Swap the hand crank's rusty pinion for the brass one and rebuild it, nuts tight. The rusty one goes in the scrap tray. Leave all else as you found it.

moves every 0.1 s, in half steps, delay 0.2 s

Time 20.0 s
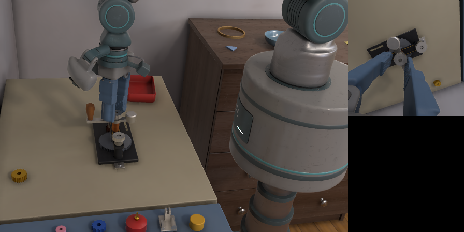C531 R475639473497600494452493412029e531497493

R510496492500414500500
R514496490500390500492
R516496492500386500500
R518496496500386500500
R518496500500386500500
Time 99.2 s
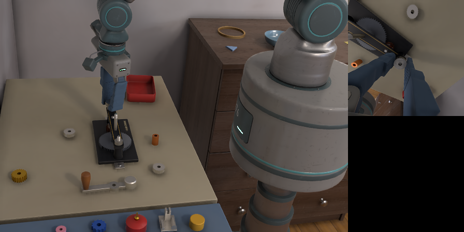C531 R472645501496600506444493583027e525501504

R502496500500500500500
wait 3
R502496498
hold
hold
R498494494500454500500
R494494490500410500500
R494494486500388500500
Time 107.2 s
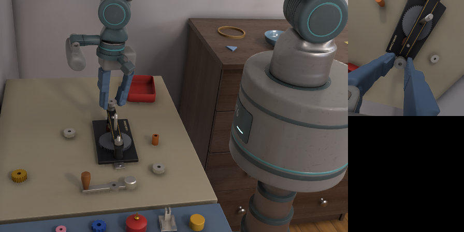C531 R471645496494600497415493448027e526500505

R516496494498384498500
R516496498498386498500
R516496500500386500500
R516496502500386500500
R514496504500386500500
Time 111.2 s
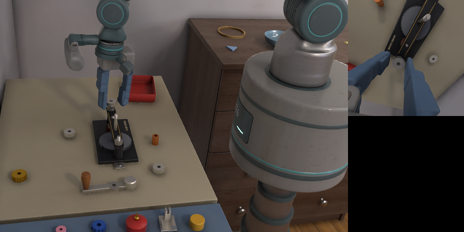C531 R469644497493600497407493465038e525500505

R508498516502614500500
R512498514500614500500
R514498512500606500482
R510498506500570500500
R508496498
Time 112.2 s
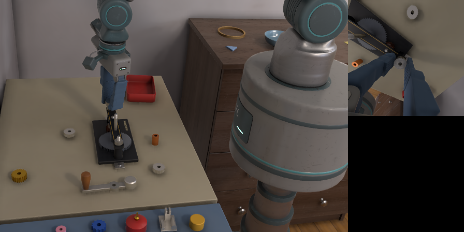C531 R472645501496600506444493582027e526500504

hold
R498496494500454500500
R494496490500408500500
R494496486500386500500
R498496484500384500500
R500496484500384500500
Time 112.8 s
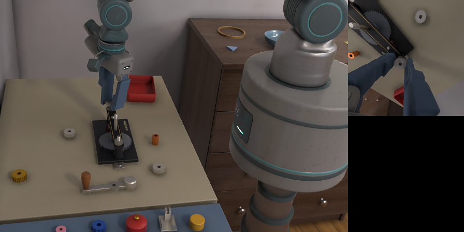C531 R471645501495600504422493562027e526500504

R502496484500384500500
R506496484500384500500
R508496484500384500500
R512496486498386500500
R514496488498386500500
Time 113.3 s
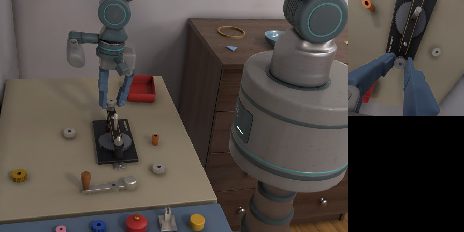C531 R470645497493600498407493465027e526500505

R516496490500386500500
R516496494500384500500
R518496496500384498500
R518496500500386498500
R516496502500386498500
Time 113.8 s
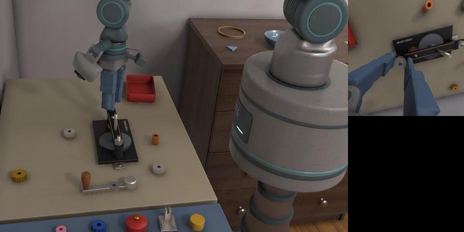C531 R473645495498600494481493402027e526500505

R516496504500386498500
R514496508500386498500
R512496510500386500500
R508496512500386500500
R506496512500386498500
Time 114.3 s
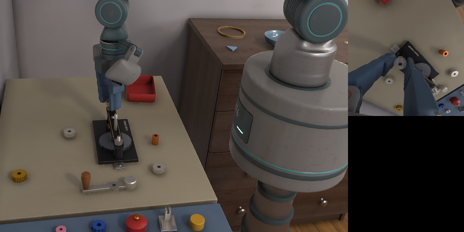C531 R476644496505600496574494433027e525500505

R504496512500386498500
R500496512500386500500
R498496512500386500500
R496496510502386500500
R492496508502386500500
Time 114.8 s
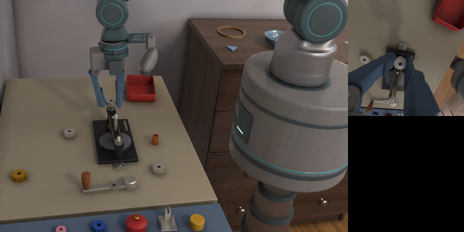C531 R477644499506600502596494528027e525500505

R492496506502394500511
R496496506502432500500
R502496506502480500500
R510496502500540500500
R514496496500586500500
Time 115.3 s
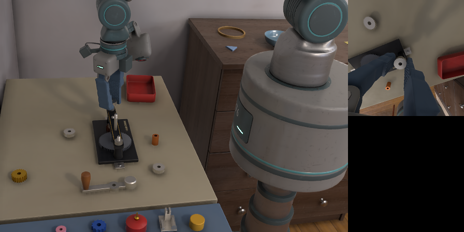C531 R475644502502600506537493593031e525500504

R514496490500610500500
R512496486500614500500
R510498484500616500500
R506498482500614500500
R502498482500614500500
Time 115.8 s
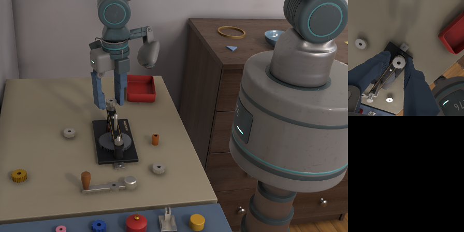C531 R478644500506600504588493548038e526500505

R498498482500614500500
R496498484498614500500
R492498486498614502500
R490496490500614502500
R488496490500614500500
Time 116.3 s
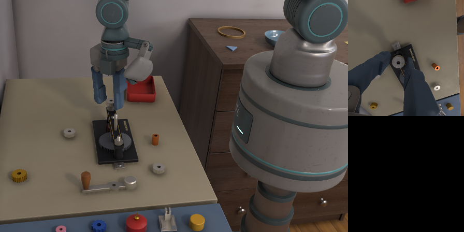C531 R478644496506600497586493450038e526500504

R486498494500614500500
R484498498500614500500
R484498502500612502500
R486498504500606502482
R494498506500568502500
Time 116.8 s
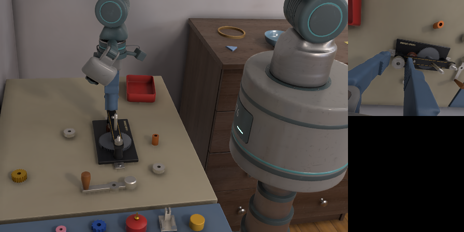C531 R474644494501600493501493400038e526500505

R502498506500520500500
R510496504500458500500
R514496500500412500500
R516498498500390500500
R516498500500386500500
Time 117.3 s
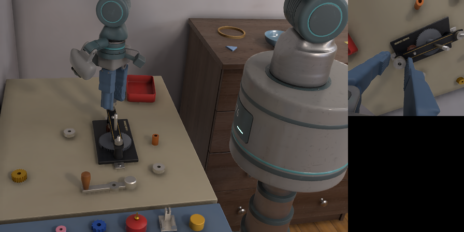C531 R472644495497600494464493407038e526500505

R516498504500386500500
R514498506500386500500
R512498508500386498500
R510498510500386498491
R508498510500386500500
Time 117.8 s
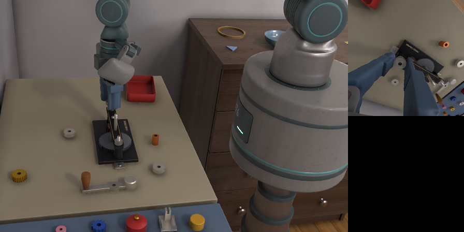C531 R476644495504600494559493420028e526500505

R506498512500386500500
R502498512500386500500
R500498512500386500500
R496498512500386500500
R494498510500386500500
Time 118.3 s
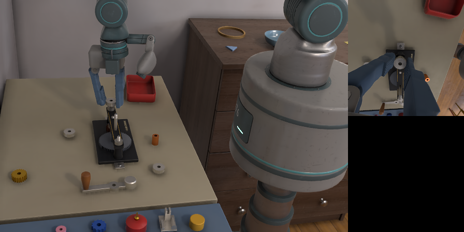C531 R477644499507600500599493509028e525500505

R492496508500386500500
R492496506500394502500
R496494502500432502500
R500492500500472502500
R502494498
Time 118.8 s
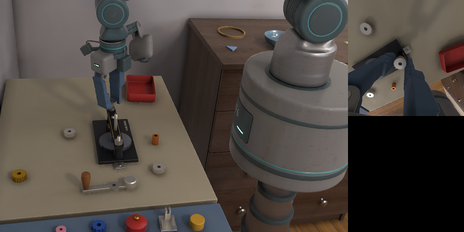C531 R475644502504600506546493588028e526500504

R502496498500500500500
hold
hold
R502494498
R502488498
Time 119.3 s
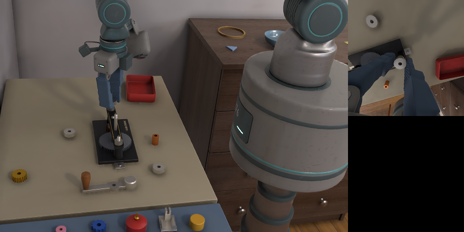C531 R475643502502600507535493593028e526500504

R502480498
R502472500500504500500
R492468504500512500500
R478470508500522500500
R458492516500542500500
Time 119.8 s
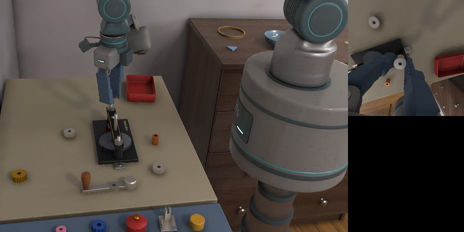C531 R475639502503600507536493593028e528498504

R440520522500558500500
R428538526500570500500
R424542528500574502500
R426544528500574502500
R430546526500570502500
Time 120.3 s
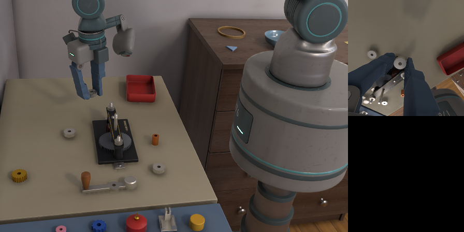C531 R461642506506600505574492567028e521504507

R446552518500554502500
R464556512500534502500
R484544504500516504500
R496528502
R504512500500500502500
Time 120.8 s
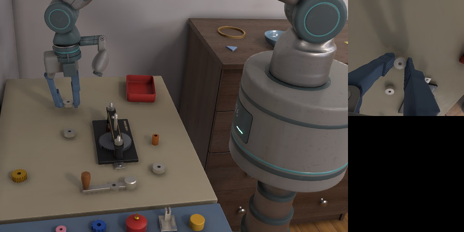C531 R446656511508600502597492525028e508521512

R504506500500500500510
R502502498
R502500498500500500508
hold
hold
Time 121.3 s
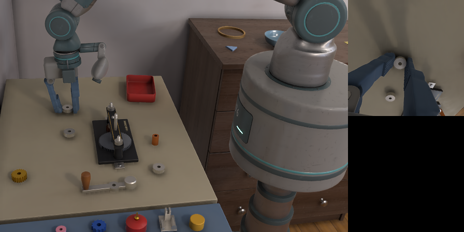C531 R446659511507600502597493524034e506524512

R502496500
hold
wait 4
R504492500
R504484502
R504470502
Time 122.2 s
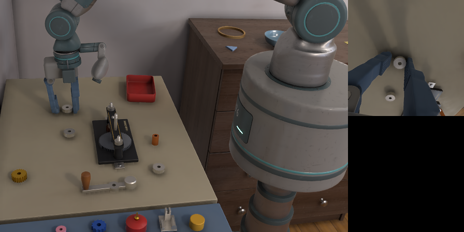C531 R446659511507600501597493524036e506524512

R504460500
R502450498
R504446496
R516442482502500498500
R534442460502500496497
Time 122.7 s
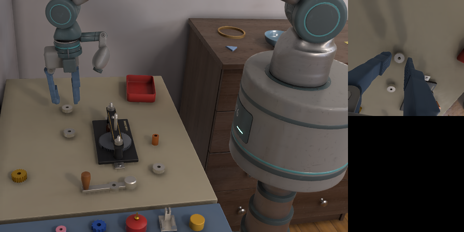C531 R446650511507600501597493524036e509519512

R554450430502500494500
R571464410502500492497
R581474400502500490500
R583476400502500490500
R583476400500500490500
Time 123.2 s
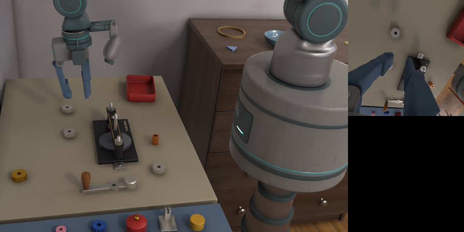C531 R458639496511599503597489524031e518508505

R583476400500500490497
R581476400500500490500
R577482406502500490500
R560504426500500492500
R542526450500500494500
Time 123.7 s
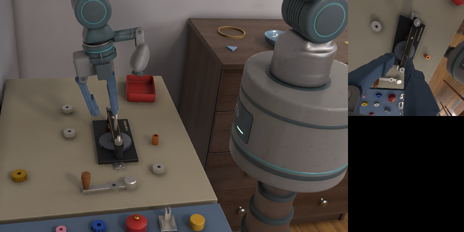C531 R479633471518598505595481523028e528501491

R520540476
R506542494
R500540502
R502538504
R502530502
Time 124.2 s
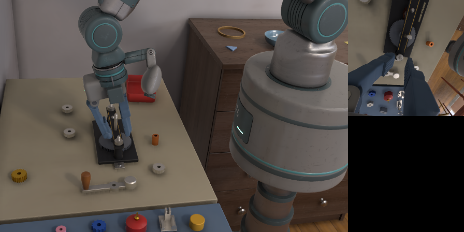C531 R486641461522597506595477523028e528504483

R502520502
R502510502
R502504502500500500494
R500500502
R498498500500500500487
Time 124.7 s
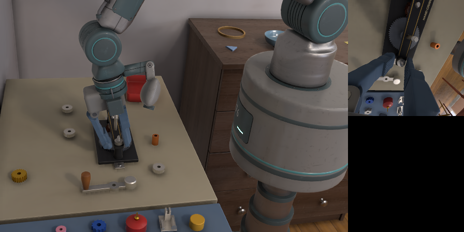C531 R486648462522597506595477523028e524508481

hold
hold
R502498502
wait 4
R502500504
hold
hold
R502492504
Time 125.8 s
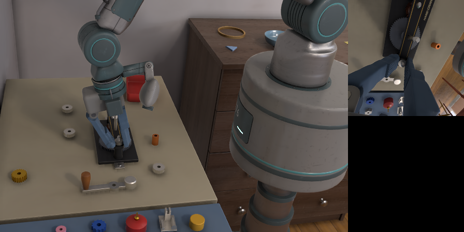C531 R486648461522597506595477523018e524509481

R502482504
R502464502
R502452500498502500500
R500450492498514500500
R496462484500530500500
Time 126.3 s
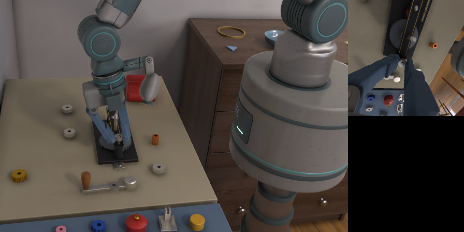C531 R486643461522597506595477523018e525507482

R492488466500554500500
R490514452500576500500
R486530444500588500500
R484532442498590502500
R486534440498592502500
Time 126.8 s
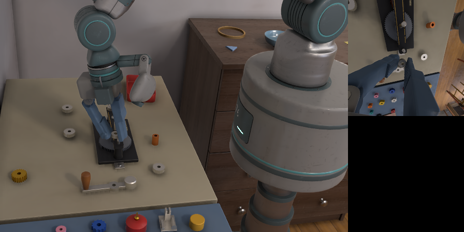C531 R484640453522597496595477480018e527505482

R486532442498592502500
R486532444498590502500
R486530448498584502500
R490522462498566502500
R492512476500544502500
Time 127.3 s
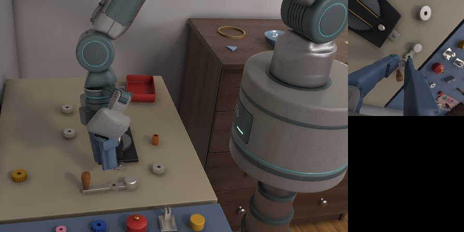C531 R480649438512597481551478417018e524510478

R496502490500522502500
hold
R502498502
hold
R502500502
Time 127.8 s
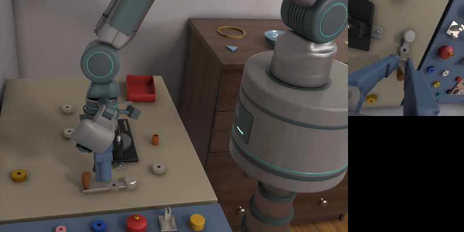C531 R478652433506598479527478406018e524512474

R504506498
R506516496498498500500
R506522496
R504524498
R502516498500500500500
R502510500500500500510
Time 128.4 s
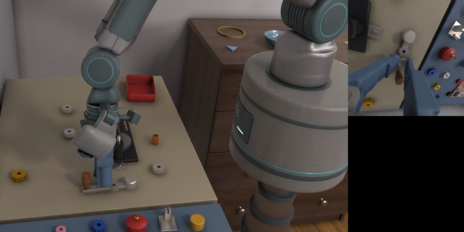C531 R479655432506597478528477407018e522515473

hold
R502498502500500500509
R500498502
hold
hold
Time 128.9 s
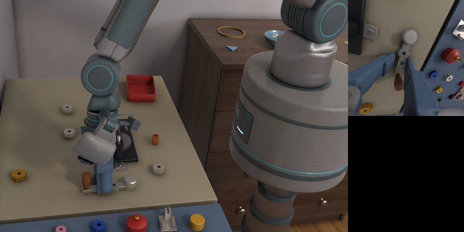C531 R479658432507597478528477407028e521517472

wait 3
R502490500
R504480498
R504466498
R504456502
R502446502
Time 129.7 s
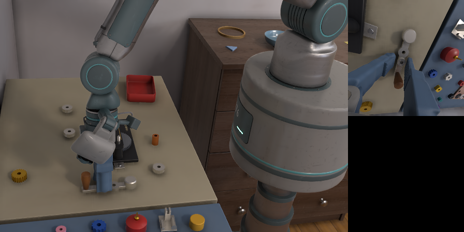C531 R479657431506597478528477407027e522516472

R500442502
R502438502
R502438504500498500500
R502442518500490500500
R500450534500478500500
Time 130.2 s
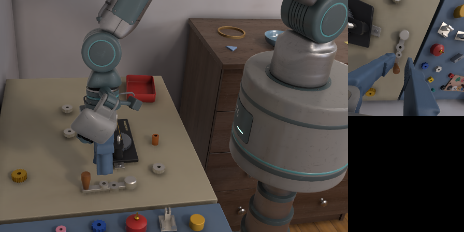C531 R479644431506597478528477407027e528507475

R500466562500462500500
R501484584500448500500
R499494596500440500500
R499498598500436498500
R501498598502436498500
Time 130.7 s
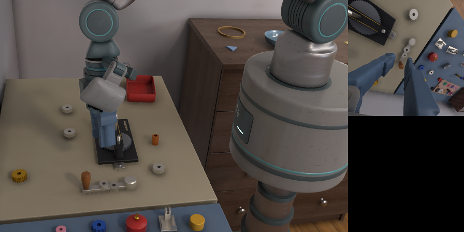C531 R479634443511597480550478416027e530501483

R501498600502436500500
R501496600502438500500
R499496600500438500500
R497498598502436500500
R497498598502436500500
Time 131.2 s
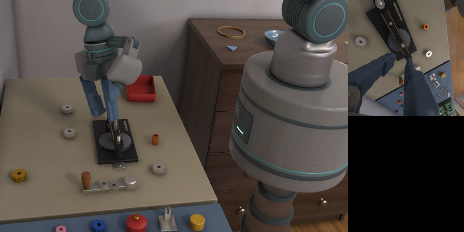C531 R478634468520597489587478457027e527501493

R497498596502438500500
R497502594502440500500
R500520574502454502500
R500538548502468502500
R502550522502484500500
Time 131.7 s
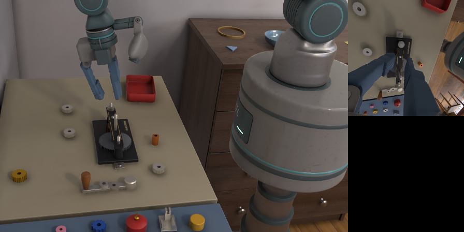C531 R477634493523597501597477510027e526500502

R500550508
R502540500
R502528500
R502516500
R502506500500500502495
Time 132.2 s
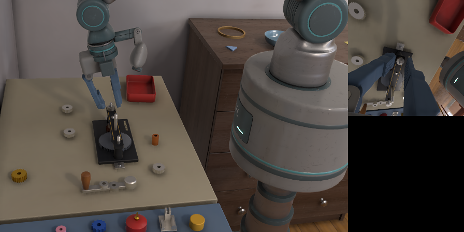C531 R477645499522597505595477523027e520506504

R500500500
R500498498500500500486
hold
R502498500
hold
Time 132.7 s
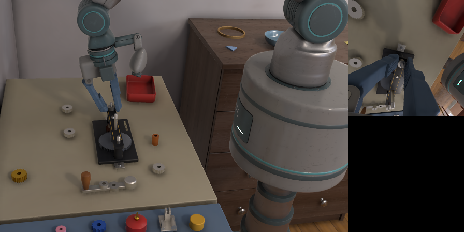C531 R476648499521598505595478523018e518508503

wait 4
R502498498
hold
hold
R502488498
R502476498
R502456498
R502442498
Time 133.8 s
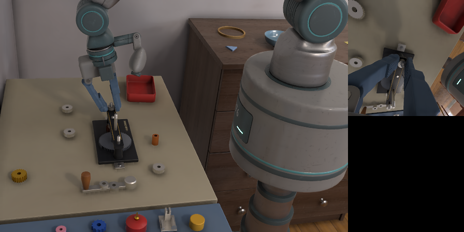C531 R476647499522597506595477523018e518508503

R504440486500510500500
R504448468500522500500
R504468442500538500500
R504486420500552500500
R505496408498560500500
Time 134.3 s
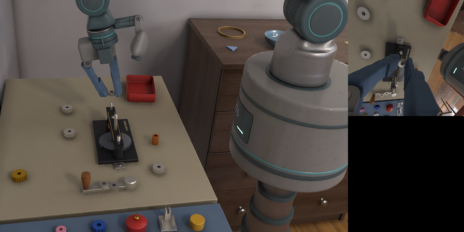C531 R477634495522598503597478513018e525501503

R505498406498562500500
R507498406498564500500
R507498406498564500500
R507500406498564500500
R505500406498562502500
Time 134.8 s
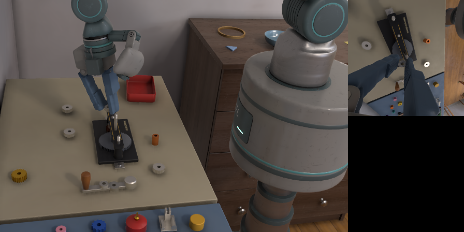C531 R478633471521597492589478461018e527501495

R505500406498562502500
R505498408498564502500
R505500410498564500500
R503504414498560500500
R502520432498546502500
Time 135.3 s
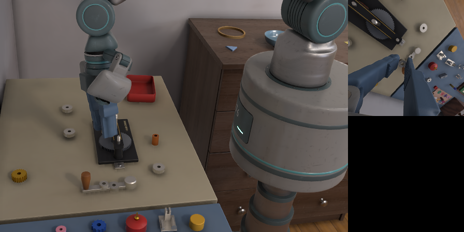C531 R479634446512598482555478419018e530501485

R502538456498530502500
R502552480498516502500
R500558494
R502548502
R502532504
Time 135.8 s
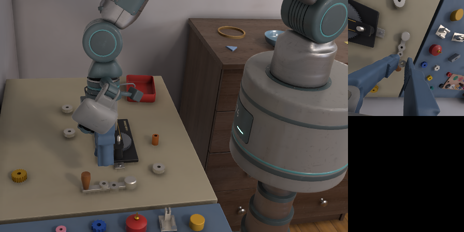C531 R479643433506598479528478407018e529506477

R502516504
R502506502
hold
hold
R502498502
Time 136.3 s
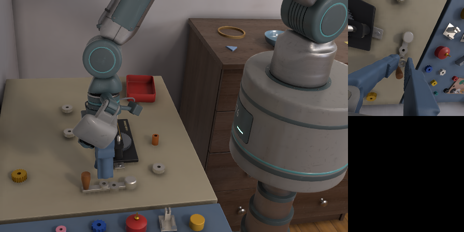C531 R479650433506597478528478407018e525510475

hold
hold
hold
R500496504
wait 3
R504508498
R504518496
R504526496
